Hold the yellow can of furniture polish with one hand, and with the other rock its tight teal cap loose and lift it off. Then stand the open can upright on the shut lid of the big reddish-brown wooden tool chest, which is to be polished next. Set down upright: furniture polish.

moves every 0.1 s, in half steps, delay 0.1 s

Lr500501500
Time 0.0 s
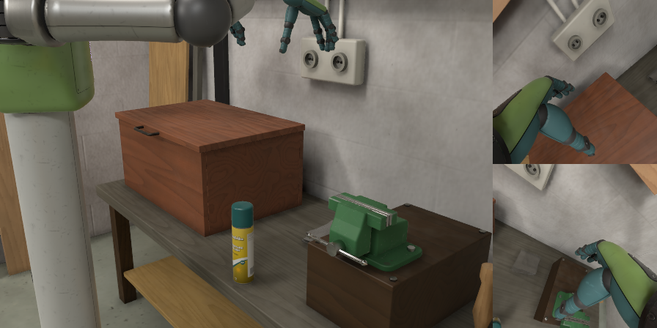C519 R531529539500600500588500547096t515488623i521606624m504606625r487607622l472604602e479509453 L481532645501600500412501452096t515512623i521394624m504394625r487393622l472396602e388519669

R497504500t500501500i500497501r500495500l500497502 L501506493497500500500t500496501i500505501m500505500r500505500l500503502
R494510500t500512503i500494502m500497500 L504516479494502500500r500505500
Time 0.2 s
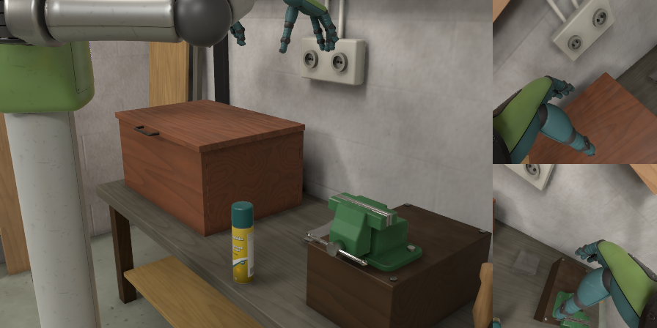C519 R531529539500600500588500547096t515488623i521605624m504606625r487605622l472604603e479509453 L481532645501600499412500452096t515511623i521396625m504395625r487395622l472396603e388519669

R492518497500498500500t500502501i500498501r500499500l500499501 L506532458489506497500t500496501i500505501m500505500r500505500l500503502
R487524496t500509502i500496501m500498500r500499500l500499500 L509546438482508496500t500494501m500501500l500502501
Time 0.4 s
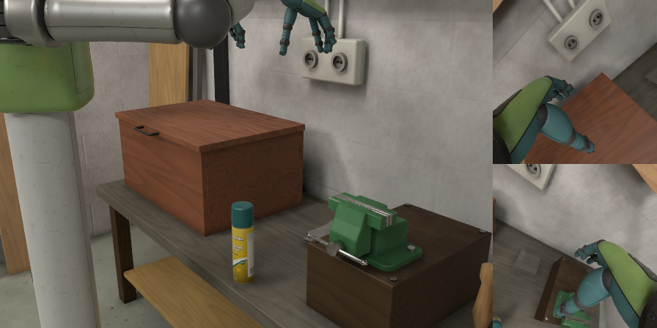C519 R530531539500600500588500547093t515495625i521601626m504604625r488602622l472602604e478510452 L482536640502600495411499454094t515508624i521400625m504399625r488399622l472399604e389521668

R482534496500496500500t500519502i500491502m500496501 L507554422476510496500t500487502i500506501m500502500
R476542496500494500500t500503500i500502499m500499500r500499500 L509558415473512496500t500496501i500502500
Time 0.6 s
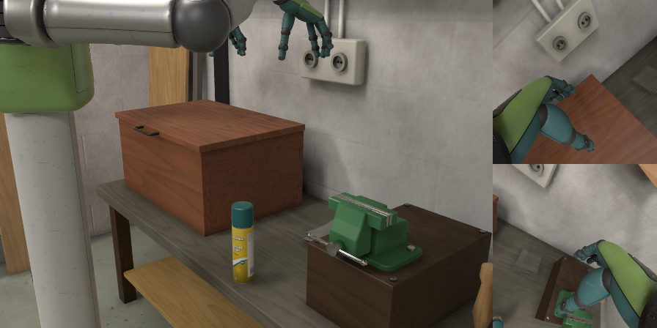C519 R527536538500600500587500549077t515505627i521593628m504602626r488602622l473598605e478513450 L483543629503599484409496459083t515500626i521404626m504400625r488400622l472400605e389525668

R473548496500494500500t500507501i500501500m500496500 L507558414470514493500t500504499i500499499
R472552494500494500500t500487498i500509498m500500499 L506560412469514491500i500497499
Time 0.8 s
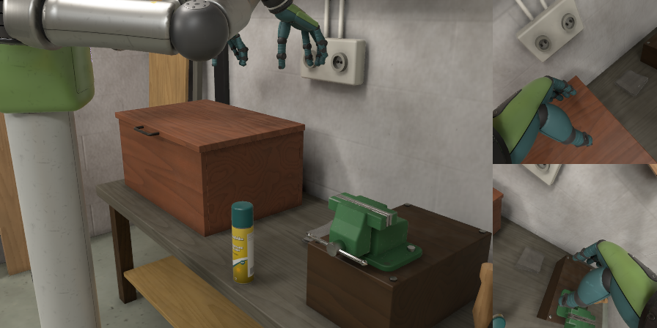C519 R525540538500600500586500551080t515503626i521595627m504601626r488602622l473598606e477516448 L483548621504597475407494463085t515502625i521403626m504401625r488400622l472400605e389530666

R470554493500494500500t500489498i500506498 L504560414469512489500
R470554493500492500500m500501500 L503558412467510487500
